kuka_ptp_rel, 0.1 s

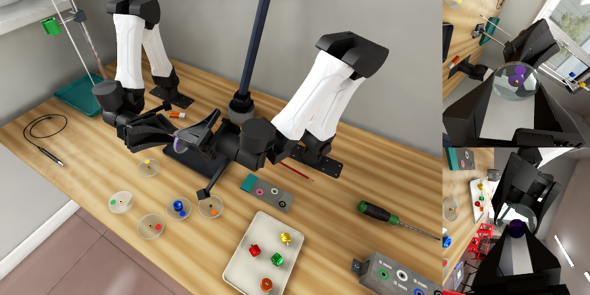R joints 21 13 133 -57 22 72, 336 -5 184, 1 100 1, -33 -1 94, 24. L joints 24 -3 148 -55 23 -69, 340 17 185, -3 -100 0, 37 -1 93, 69. Camera 618 312 634, -53 -35 -77, -54 84 -1

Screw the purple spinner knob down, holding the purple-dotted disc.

R: PTP_REL {A1 0.01, A2 1.17, A3 0.52, A4 -1.54, A5 0.03, A6 11.86}
R: GRIP(40.0)
L: PTP_REL {A1 0.00, A2 1.71, A3 0.92, A4 -2.72, A5 -0.06, A6 -12.40}
L: GRIP(58.8)
